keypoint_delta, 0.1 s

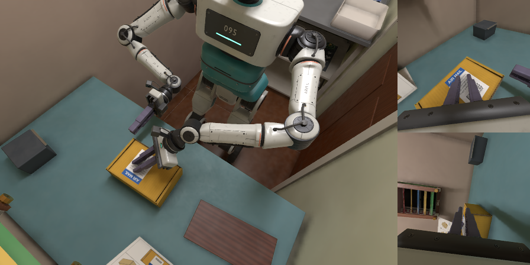R -213 688 382, -56 10 -82, 5 99 9, 10. L -180 697 240, -73 65 -21, -26 1 96, 20. Base. Camera 794, 5 88 48, 100 -6 0

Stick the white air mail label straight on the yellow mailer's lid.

R500501499500499501500499501 L501506499502502501502502501 B500500500
